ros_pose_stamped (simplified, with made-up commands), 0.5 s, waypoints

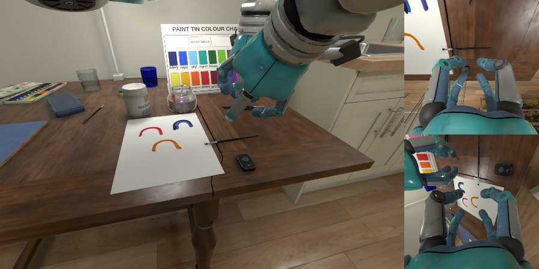R 440 59 165, 57 36 -74, -82 32 -47, 46, tips 0 -29 123, 30 0 123, 0 30 123, -30 0 123. L 566 68 128, 2 0 -100, 98 -21 2, 30, tips 0 22 123, 21 0 123, 0 -22 123, -22 0 123. Base. Head 20 33. Camera 161 30 273, 79 28 -54, 34 -94 0
right_pose: {position: {x: 0.4397, y: 0.0589, z: 0.1648}, orientation: {x: -0.581, y: 0.729, z: -0.037, w: 0.359}}
right_gripper: {position: 0.0456}
right_thumb: {thumb_x: 0.0000, thumb_y: -0.0294, thumb_z: 0.1233}
right_index: {index_x: 0.0300, index_y: 0.0000, index_z: 0.1231}
right_middle: {middle_x: 0.0000, middle_y: 0.0296, middle_z: 0.1232}
right_ring: {ring_x: -0.0296, ring_y: 0.0000, ring_z: 0.1233}
left_pose: {position: {x: 0.5664, y: 0.0682, z: 0.1279}, orientation: {x: 0.777, y: 0.630, z: 0.007, w: 0.004}}
left_gripper: {position: 0.0304}
left_thumb: {thumb_x: 0.0000, thumb_y: 0.0221, thumb_z: 0.1233}
left_index: {index_x: 0.0214, index_y: 0.0000, index_z: 0.1231}
left_middle: {middle_x: 0.0000, middle_y: -0.0217, middle_z: 0.1230}
left_ring: {ring_x: -0.0219, ring_y: 0.0000, ring_z: 0.1230}
base: {forward: 0.0000, left: 0.0000, turn_left: 0.000}
head: {pan: 0.342, tilt: 0.574}

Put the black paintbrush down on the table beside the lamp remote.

finished: true
